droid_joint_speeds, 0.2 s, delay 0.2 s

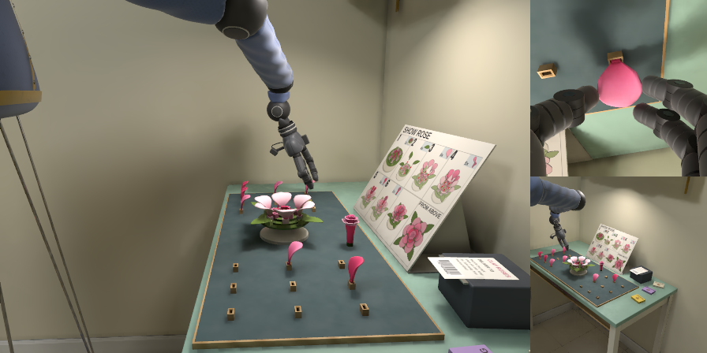R joints 78 -5 -105 58 -65 -26 90, 934 183 871, 40 -8 -91, 45 88 12, 37, tips 0 -31 176, 15 31 178, -15 26 177. Torso joints 863. Base. Camera 435 -926 1174, 28 93 -23, 96 -29 -2

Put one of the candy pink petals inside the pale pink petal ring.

[0.01, -0.05, -0.04, 0.02, -0.06, -0.15, 0.12, 0.86, 0.000, 0.000, 0.000, 0.000, 0.000, 0.000, 0.000, 0.000, 0.000, 0.000, 0.000, 0.000, 0.00]
